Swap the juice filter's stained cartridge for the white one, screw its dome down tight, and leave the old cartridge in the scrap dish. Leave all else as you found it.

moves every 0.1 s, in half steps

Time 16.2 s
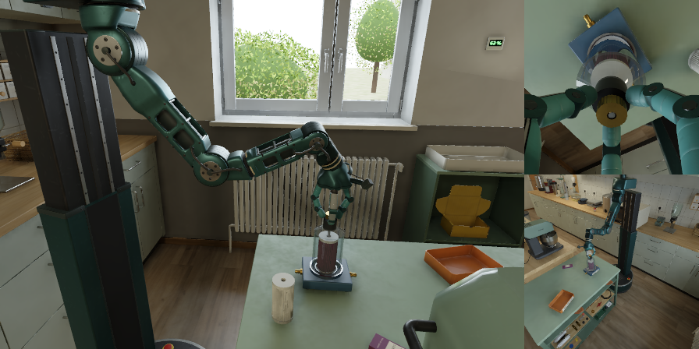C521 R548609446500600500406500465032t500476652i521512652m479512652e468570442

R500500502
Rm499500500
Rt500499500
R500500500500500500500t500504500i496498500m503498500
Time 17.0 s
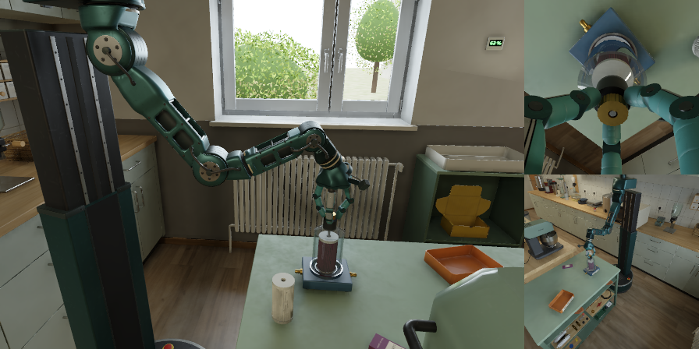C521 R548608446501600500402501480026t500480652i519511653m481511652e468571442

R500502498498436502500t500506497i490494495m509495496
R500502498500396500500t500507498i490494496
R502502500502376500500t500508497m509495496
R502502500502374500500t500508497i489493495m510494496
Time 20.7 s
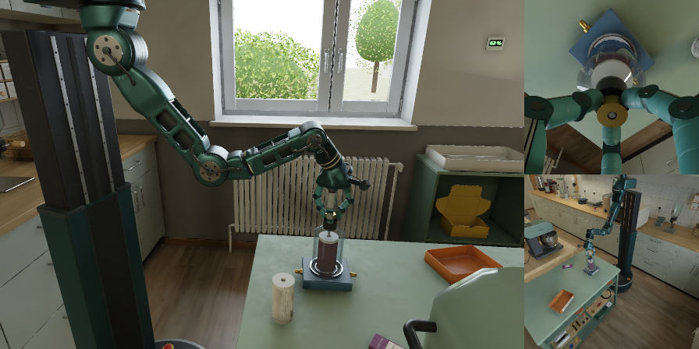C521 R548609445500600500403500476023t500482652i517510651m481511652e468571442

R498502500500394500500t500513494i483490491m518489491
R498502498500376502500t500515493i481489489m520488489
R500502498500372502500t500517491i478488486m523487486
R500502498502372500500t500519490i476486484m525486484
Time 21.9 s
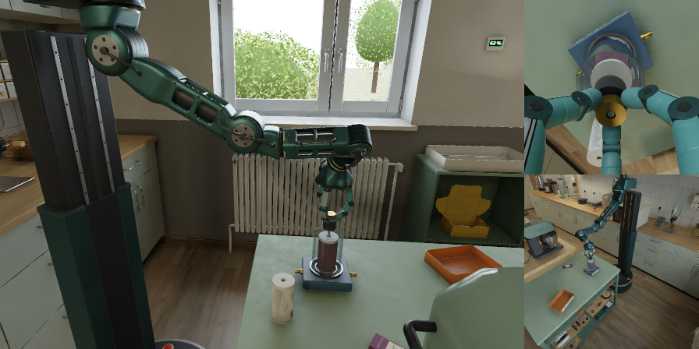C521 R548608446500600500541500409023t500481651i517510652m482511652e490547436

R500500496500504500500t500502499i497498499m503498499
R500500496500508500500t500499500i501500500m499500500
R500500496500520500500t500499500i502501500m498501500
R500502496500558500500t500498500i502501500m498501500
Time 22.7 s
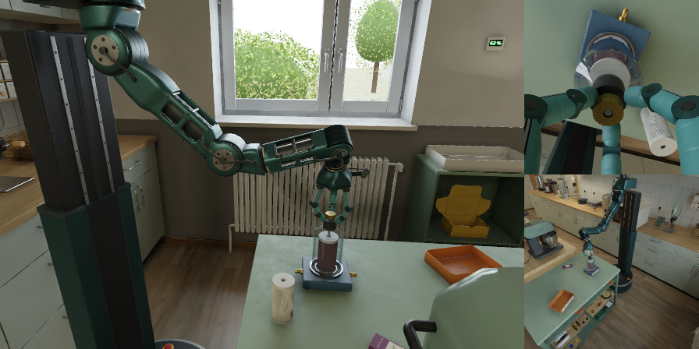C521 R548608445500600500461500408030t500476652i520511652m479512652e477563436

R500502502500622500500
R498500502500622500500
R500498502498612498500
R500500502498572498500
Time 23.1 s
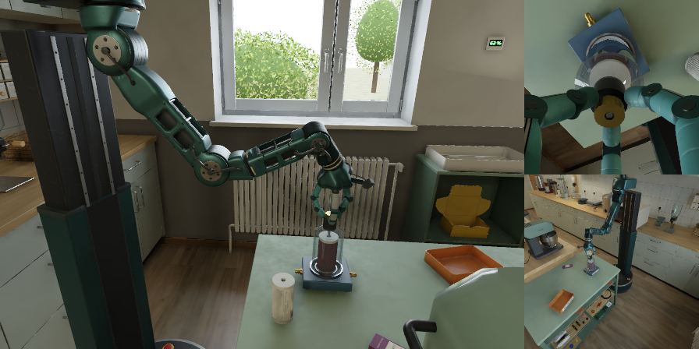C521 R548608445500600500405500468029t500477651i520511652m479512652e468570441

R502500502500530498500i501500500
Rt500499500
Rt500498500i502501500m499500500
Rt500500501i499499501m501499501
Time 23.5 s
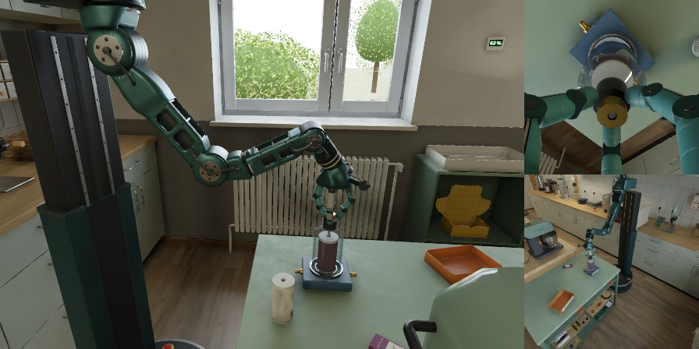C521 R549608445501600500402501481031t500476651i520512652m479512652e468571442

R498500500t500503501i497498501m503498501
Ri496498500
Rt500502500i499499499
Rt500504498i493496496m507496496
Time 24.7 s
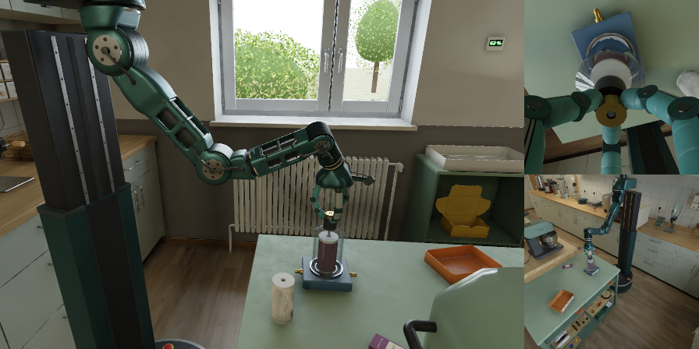C521 R548608446500600499419499441022t500481651i516509651m482510652e472567439

R500500496502372500500
R500500496502372500500
R500502496502372500500
R500500496502380500500
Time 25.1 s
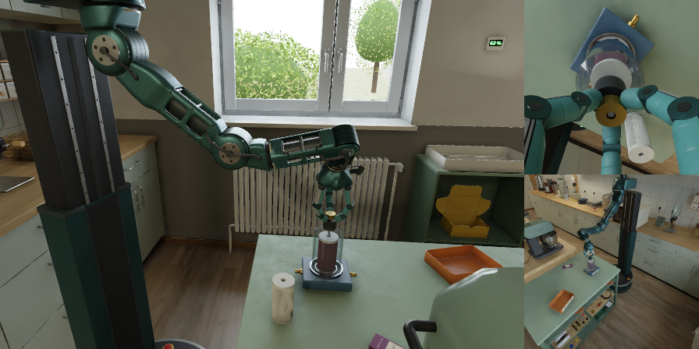C521 R548608446500600499508499400022t500481651i516509651m482510652e484555435

R500500496502422502500
R500500496502468502500
hold
hold
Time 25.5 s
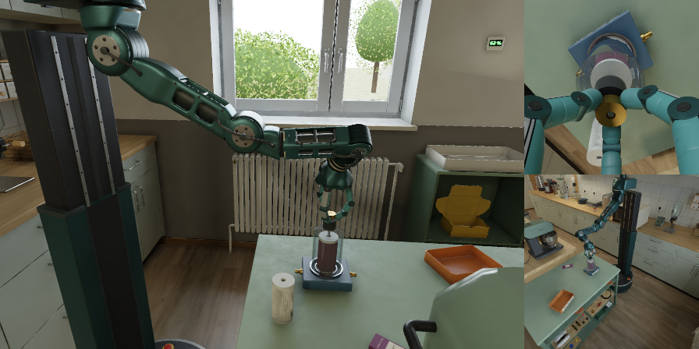C521 R548608446500600500541500409022t500481651i516509651m482510652e490547436

R500500498
hold
hold
hold
R500500500
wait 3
R500500498t500516492i477487485m524486485
R500500498500502500500t500508497i488494494m512493494
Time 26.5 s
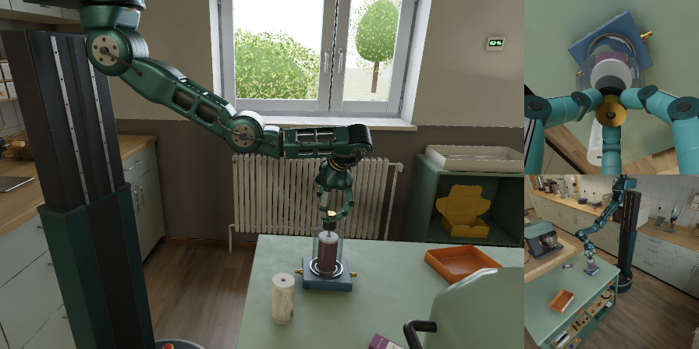C521 R548608446500600500541500409022t500481651i516509651m482510652e490547436

R500500496500504500500t500499500i500500501m500500501
R500500496500508500500i501501500m499501500
R500500496500520500500t500499500i502501500m498501500
R500502496500556500500t500499499i502501499m498501499
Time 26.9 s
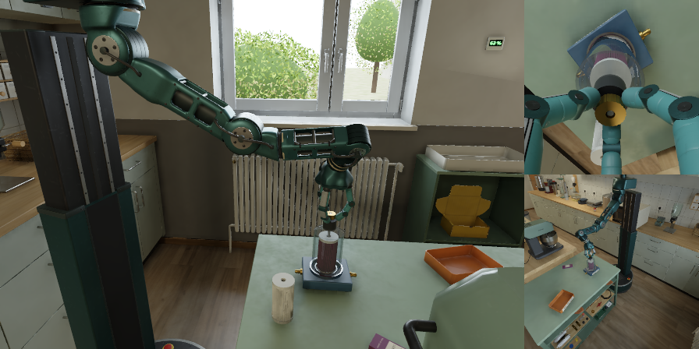C521 R548608446500600500537500407025t500479652i517510652m481511652e489549435

R500502496500594500500m498501500
R500500498500616500500
R498500500500622498500
R498500502500622498500
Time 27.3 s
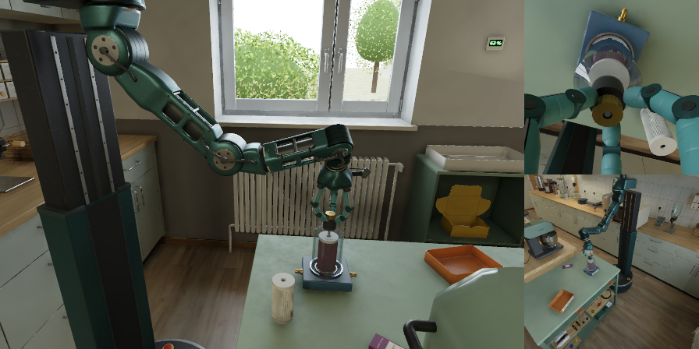C521 R548608445500600499461499408029t500477651i519511651m479512652e477563436

R498500502500620500500t500502499
R500500502500620500500t500502500
R500500502500612498500
R500500502500574498500
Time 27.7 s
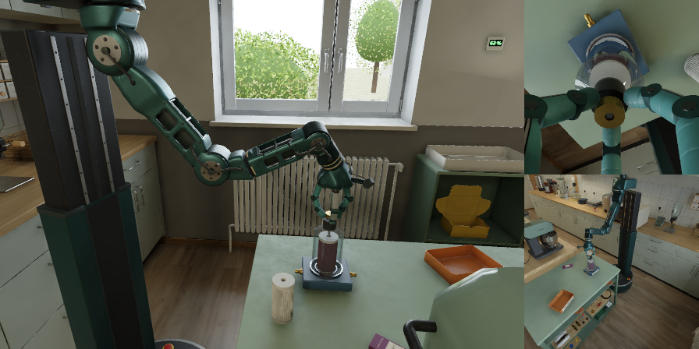C521 R548608445500600500409500459028t500478651i519511651m479512652e469570441

R500500502t500499500
Rt500499500
Ri501501501
R500500500500500500500t500499501i500500501m502499500
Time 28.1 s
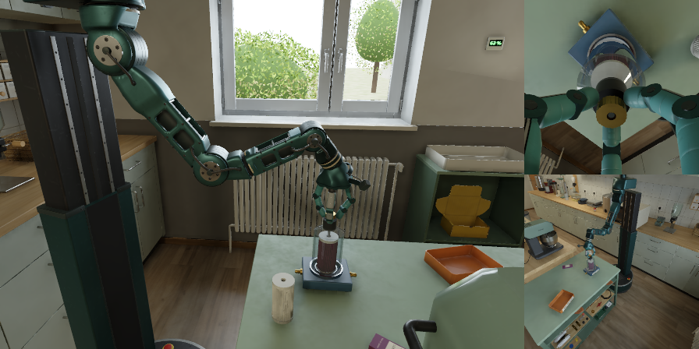C521 R548608445500600500402500480029t500478651i519511651m479512652e468571442

Rt500501501i498499501m504498500
Rt500502501
Rt500503501i497498500m499500500
Rt500501500i498499499m503498499
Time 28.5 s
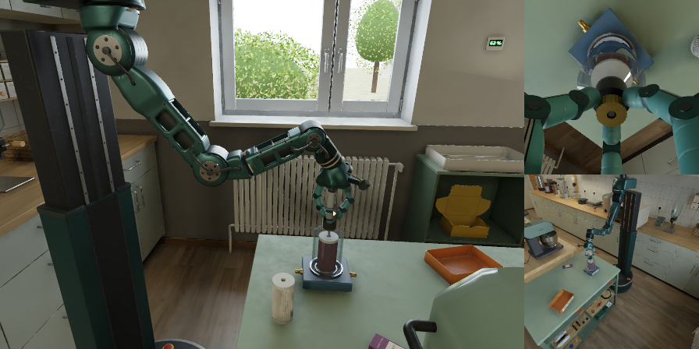C521 R548608445500600500402500480026t500479652i518510652m480511653e468571442

Rt500506497i490494495m511494495
R500502500500492500500t500508496i489494494m514492493
R500502500500450500500t500508496i488493494m514492493
R500500498500404500500t500509495i486492492m516491491
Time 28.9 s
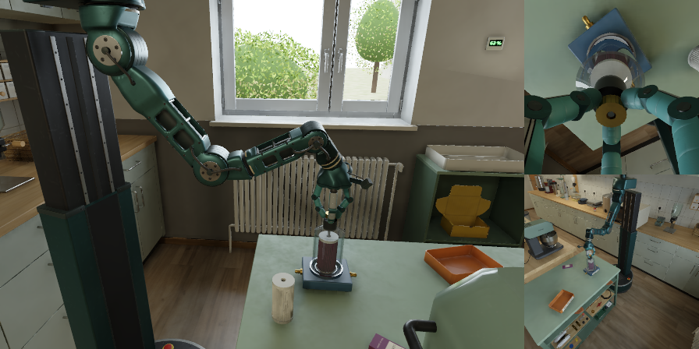C521 R548608445500600500405500468023t500480651i517510652m482511652e468570441

R500500498500380500500t500512494i483490490m518490490
R500500498500374500500t500514493i481489489m520488489
R500500498502372500500t500516492i479488487m523487487
R500500498502372500500t500518491i477487485m525485485
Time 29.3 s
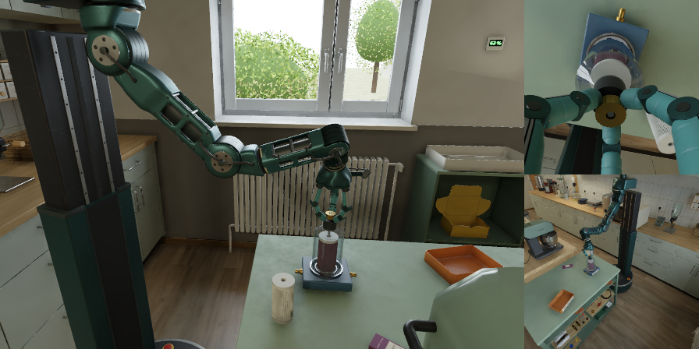C521 R548608446501600500475500403022t500480651i516509651m482510652e477563436

R500500496502374502500
R500500496500382502500
R500500498502422502500
R498500498502468500500
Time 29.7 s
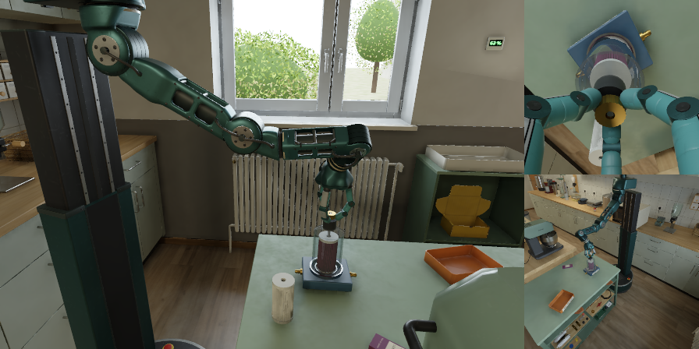C521 R548608446500600500541500409022t500480651i516509651m482510652e489547436

hold
hold
R500500496500502502500t500514493i482490489m519489489
R500500496500504502500t500505498i494496497m507496497
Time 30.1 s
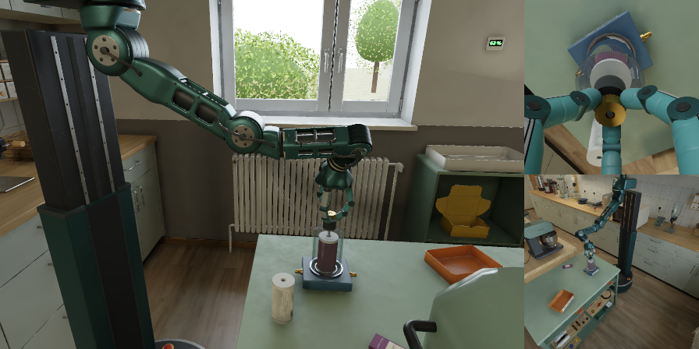C521 R548608446500600500541500409022t500480651i516509651m482510652e490547436

R500500496500508500500t500499500i501500500m499500500
R498500496500520500500t500499500i501501500m499501500
R500500496500558500500t500499500i502501500m498501500
R500500498500596500500t500499500
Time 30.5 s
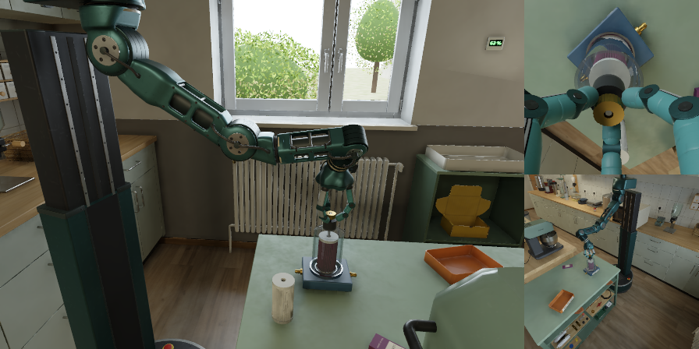C521 R548608445500600500523500403027t500477652i517510652m481511652e487551435

R498500500500616500500t500500499i501501500
R498500500500620500500
R498500502500620500500
R498500502500620500500
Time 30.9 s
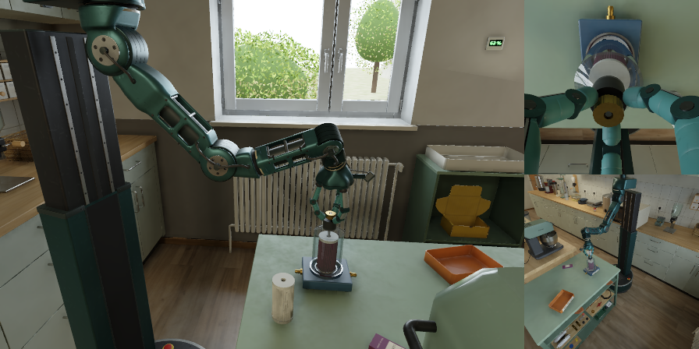C521 R548608445500600500434500425028t500477651i518511652m480511652e474565437

R498500502500622498500
R500500502500612498500t500501500
R500500502500572498500
R500500502498528500500
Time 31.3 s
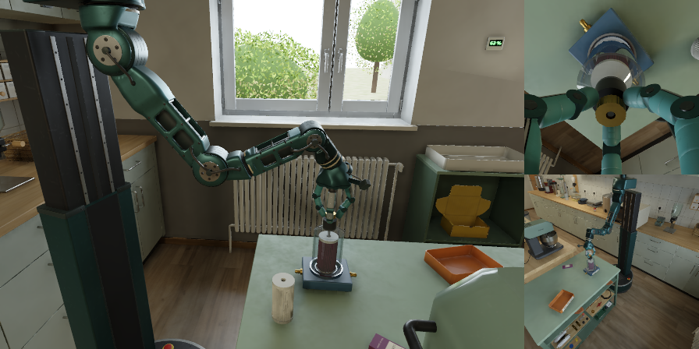C521 R548608445501600501403501478028t500478651i519511652m480512652e468571442

R500502500498506500500
Ri501501500m499500500
Rt500499501i502501500
R500500500i499500501m502499500
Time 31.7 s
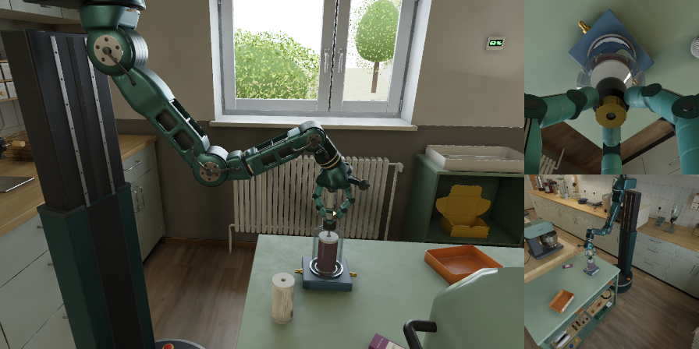C521 R548608445501600500402501480030t500477652i520511652m479512652e467571442

Rt500502501i497498501m504498500
Rt500503501
Rt500504500m499500500
Rt500503498i494496497m507496497
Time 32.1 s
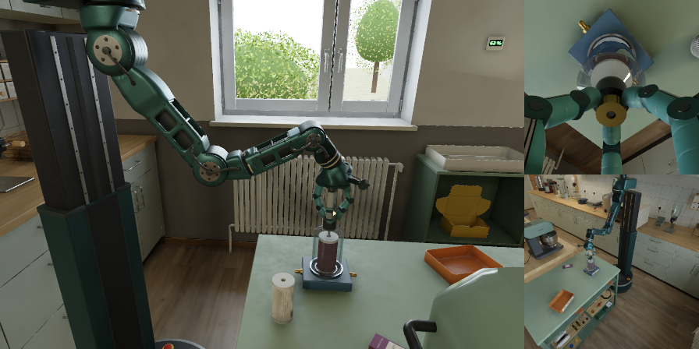C521 R548608445501600500402501480026t500480653i517510653m480511653e468571442

Rt500509495i486492492m515491492
R500500500500492500500t500512493i482490489m520489489
R500500500500450502500
R500500500500404502500t500511495
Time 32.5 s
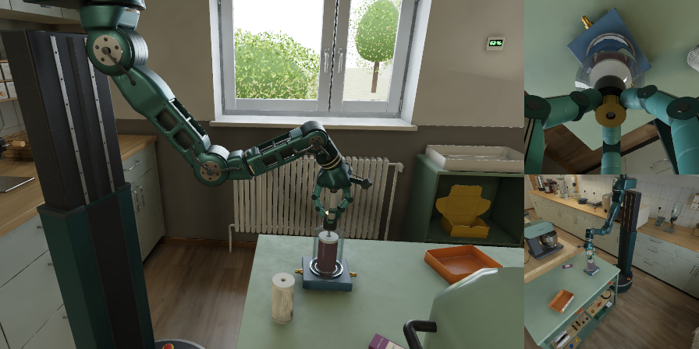C521 R548609445499600499409499459022t500481651i516509652m482510652e468570441

R500500498500378500500m518490490
R500500498502374500500t500513494i480489488m520489489
R500500498502374500500t500516492i478487486m522487487
R500500498502374500500t500518491i476486484m524486485
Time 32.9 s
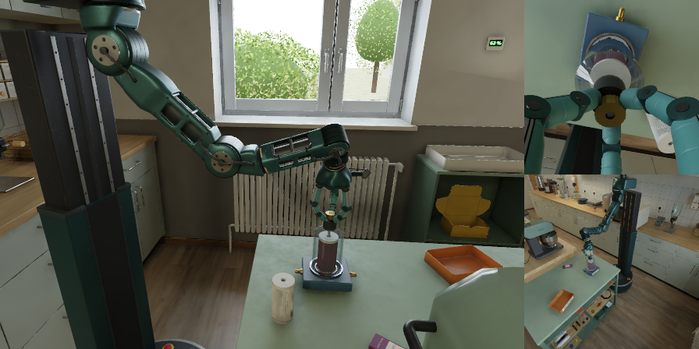C521 R548608446501600499474499403022t500480651i516509652m482510652e477563436

R500500498502372500500
R500500498502380502500
R500498498502422502500
hold
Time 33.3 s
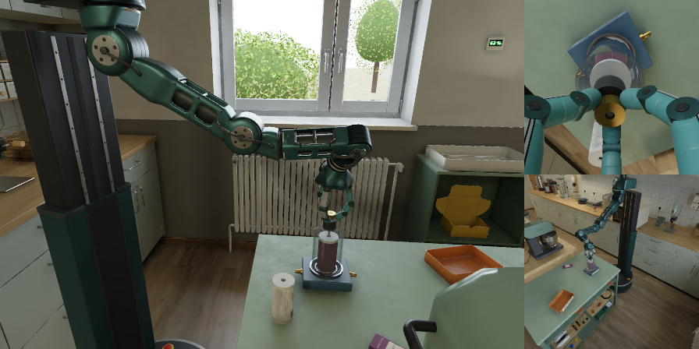C521 R548608446500600501541501409022t500480651i516509651m482510652e489547435

hold
hold
Rt500509496i488493493m513492493
R498500498498504500500t500500499i499500500m500500501
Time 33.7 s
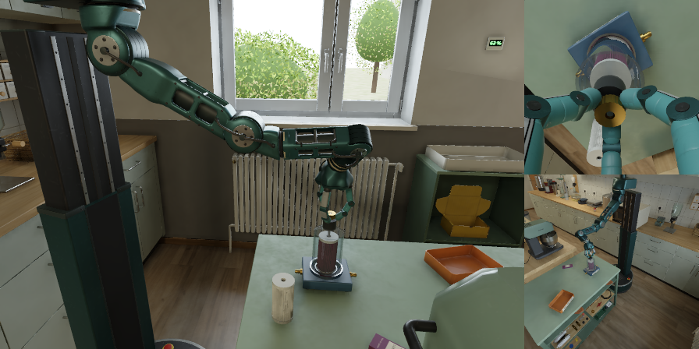C521 R548608446500600501541500409022t500480651i516509652m482510652e490547435

R498498498500508500500t500499500i501500500m499501500
R498498496500520500500t500499500i502501500m498501500
R500500496500558500500t500498500m498501499
R500502498500596500500i501501500
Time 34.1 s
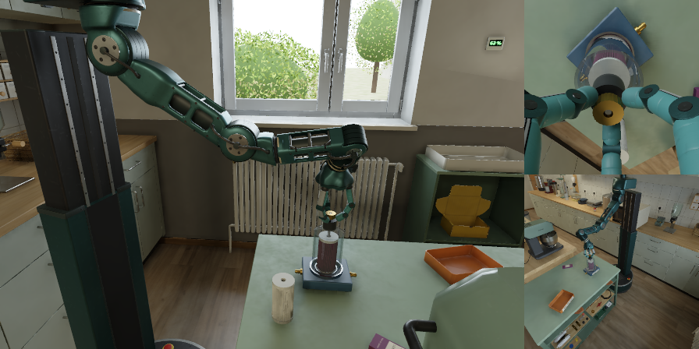C521 R548608445500600500513500401028t500476652i518510652m480511652e486552435

R498500500500616500500
R498500502500620500500t500501499
R498500502500620500500
R498502502500620500500t500502500
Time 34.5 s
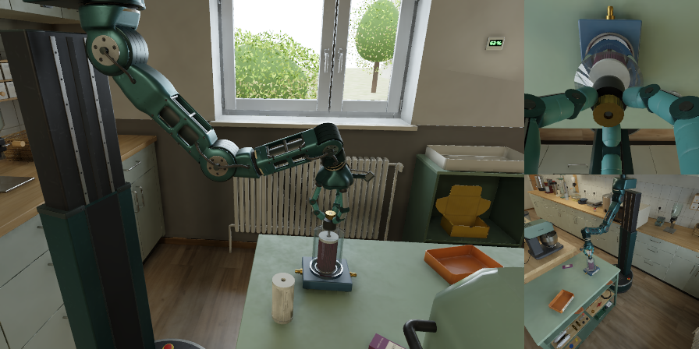C521 R548608445500600500434500425029t500477651i518510652m480512651e474565437

R498500502500622500500t500501500
R500500502500612498500t500500501i502501500m500500501
R500500502500572498500
Ri502501500
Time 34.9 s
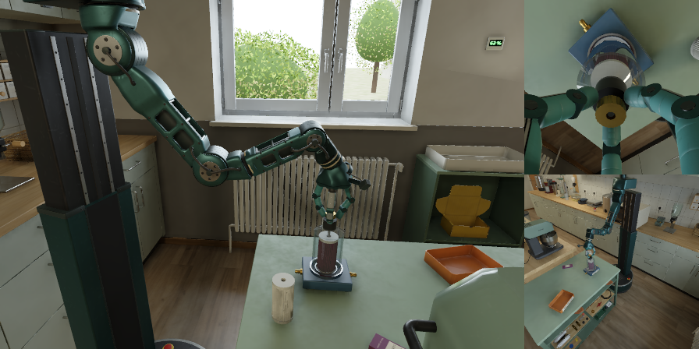C521 R548608445501600500402501480030t500477652i520511652m479512652e468571442

R500500500498506500500
Rt500499500i502501500m499500500
Rt500498500
Rt500502500i498499500m502499500
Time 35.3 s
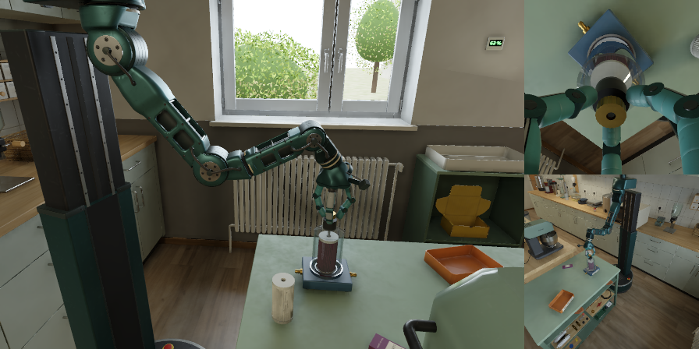C521 R548608445501600500402500481032t500476652i521512652m479512652e468571442

Rt500504500m504498500
Ri497498500
Rt500503501i497498501m501500500
Rt500502499i496498498m505497497
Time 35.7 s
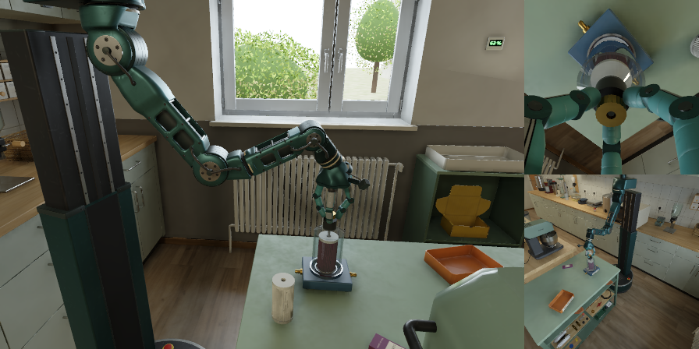C521 R548608445501600499402500480026t500479653i518510652m481511653e468571442

Rt500508496i490494495m512493494
R500500500500492500500m513492494
R500500500500450500500t500509496i489493494m515491493
R500500498500404502500t500511495i486492492m518490491
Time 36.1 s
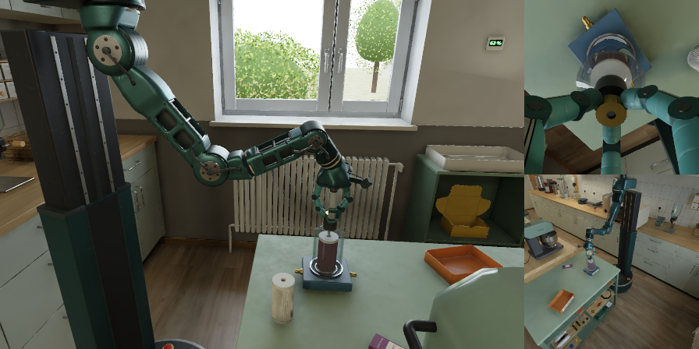C521 R548608446500600499409500459022t500481651i516509651m483510652e468570441

R500500498500378502500t500513494i484491491m519489489
R500500498502374500500t500516492i482490489m521488487
R500500496502374500500t500517491i480488487m524486485
R500500496502372500500t500518491i479488487m525486484
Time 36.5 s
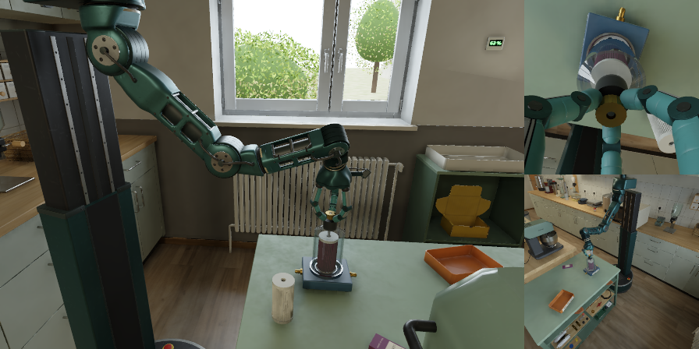C521 R548608446500600499474499403021t500481651i516509651m482510652e477563436

R502500496502372500500
R500500496502380500500
R500498498502422500500
R500498498500468502500
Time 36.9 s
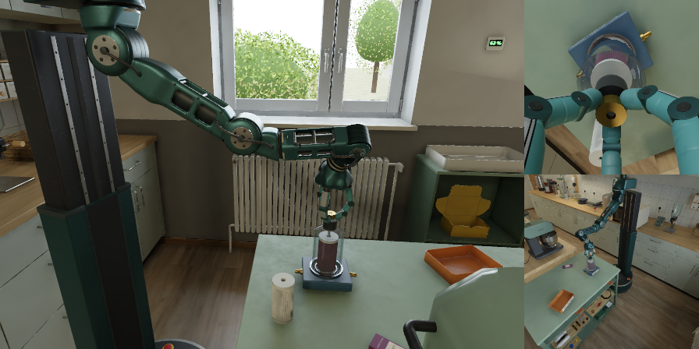C521 R548608446501600501539500408021t500481651i516509651m483510652e489548435

hold
hold
R500500496500502500500t500514493i484491491m519489489
R500500496500504500500t500505498i494497497m507496497
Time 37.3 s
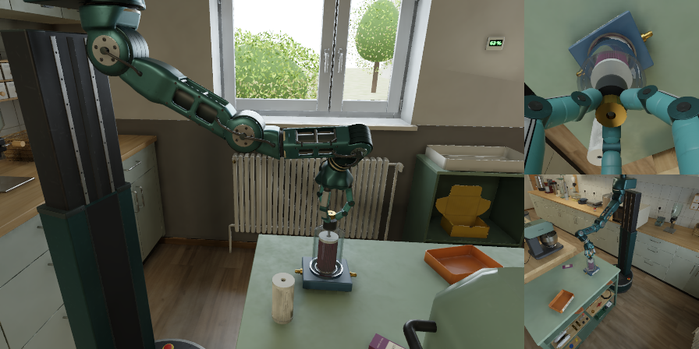C521 R548608446500600501541501409021t500481651i516509651m483510652e490546436

R500498496500510500500t500499500i501500500m499500500
R500498496500520500500t500499500m499501500
R500500496498556500500t500499500i501501500m498501500
R500500496498596500500t500499500i501501500m498501500
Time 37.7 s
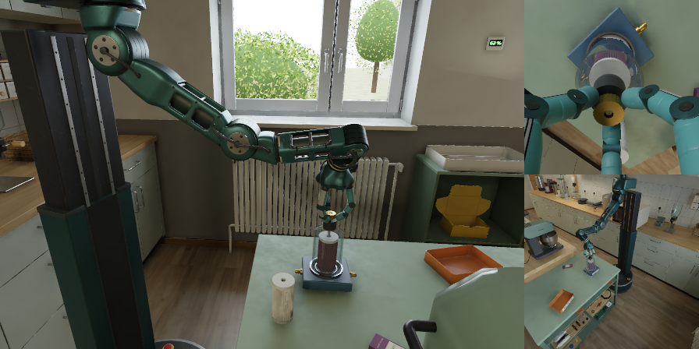C521 R548608445500600500514500401027t500477652i517510651m481511652e487551435

R498502500500618498500t500500499
R498500500500622498500
R498500502500620500500t500501499
R498500502500620500500
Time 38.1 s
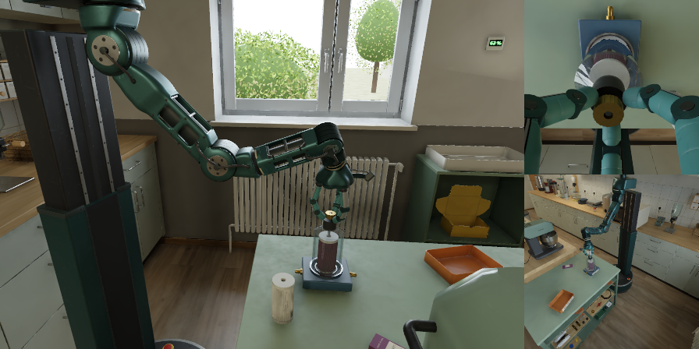C521 R548608445500600500434500425028t500477651i518510651m480512652e474565437

R498502502500620500500
R498500502500612498500
R500500502500572498500
R500500502500530498500i501501500m499500500
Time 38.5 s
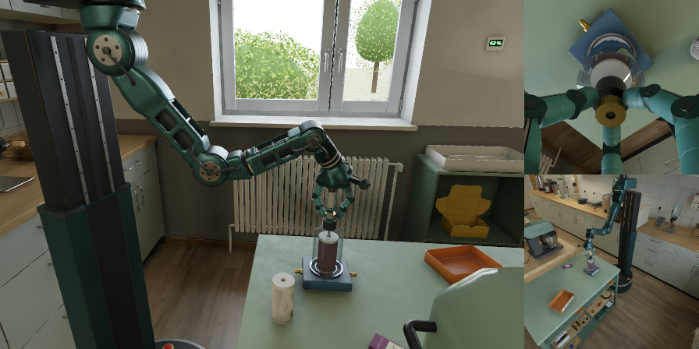C521 R548608445501600500402501480028t500477651i518511651m479512652e468571442

hold
Rt500500501
Ri500500501m502499500
R500500500t500503501i498499501m504498500
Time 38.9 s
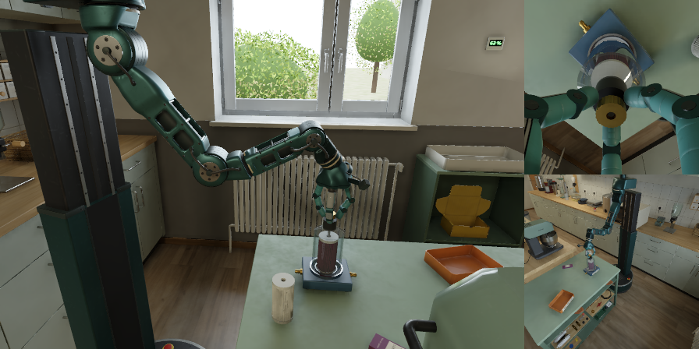C521 R548608445501600500402501480029t500477652i519511652m480512652e467571442

Rt500504500
Rt500501500i501500500m501499499
Rt500504498i494496497m508495496
Rt500510495i487492493m515491492
R500500500500492500500t500508496i490494495m512493494
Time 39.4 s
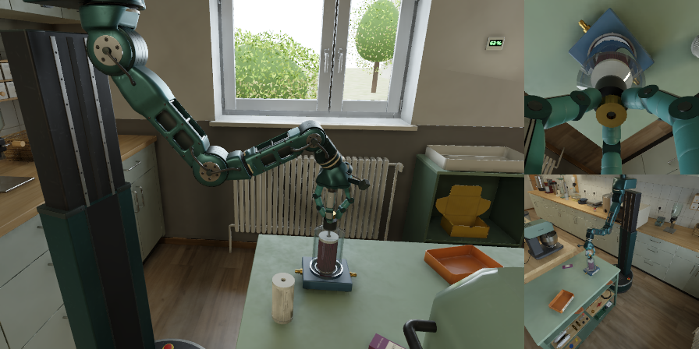C521 R548608445501600500402501480023t500481651i517510651m481511652e468571442

R500500500500450502500t500509496i488493494m514492493
R500500498500404502500t500511495i486492492m517490491
R500500498500378500500t500513494i484491491m519489490
R500500498500374500500t500516492i482490489m521488488
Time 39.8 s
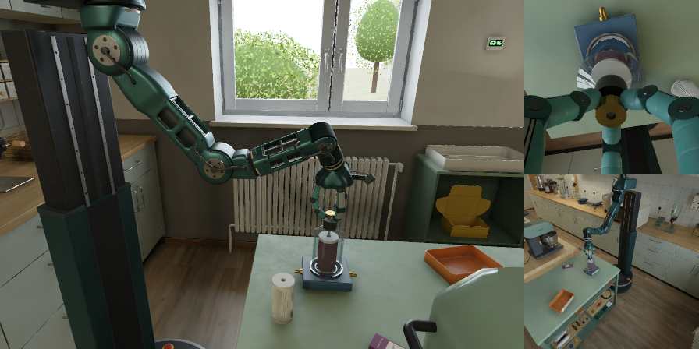C521 R548608446500600499435499424022t500481651i516509651m482510652e472567438

R500500498502374500500t500517491i480488487m523486485
R500500496502374500500t500518490i479488486m524486484
R500498496502372500500
R500498496500380500500t500518491
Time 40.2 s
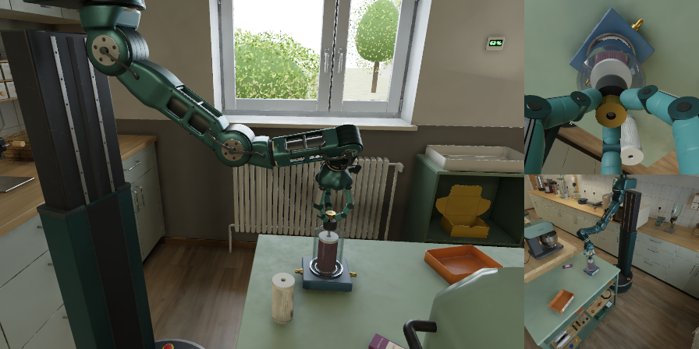C521 R548608446501600500519500402022t500481651i516509650m482510652e484555435

R500498498502422502500
hold
R500498496500494500500
hold
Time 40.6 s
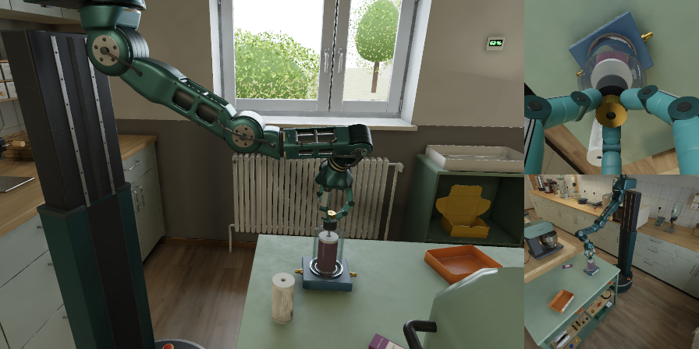C521 R548608446500600501541501409022t500481651i516509650m482510651e490547436

hold
R500498496500502500500t500514494i484490491m518489490
R500498496500506500500t500505498i494497497m507496497
R500498496500510500500t500499500i501500500m499500500
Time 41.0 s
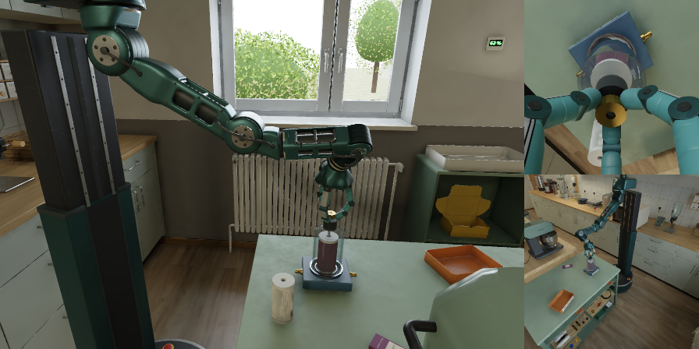C521 R548608446500600501540501408022t500480651i516509651m482510652e490547435

R500498496498520500500
R500500496498556500500t500499500i501501500m498501500
R498500498498596500500
R498500500500618500500t500501499
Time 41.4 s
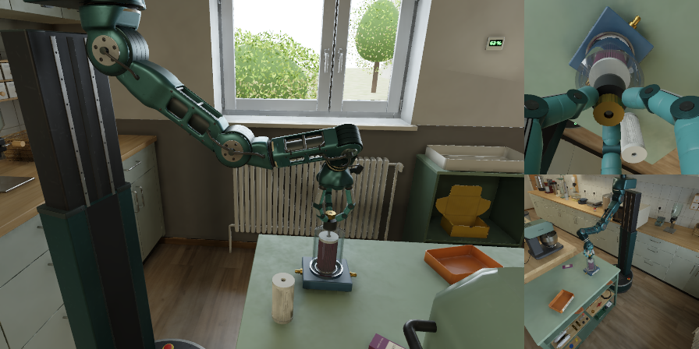C521 R548608445500600499492499400027t500477652i518510651m480511652e483555435

R498500500500620498500
R498502500500620500500
R498502502500620500500t500501499
R500500502500622500500
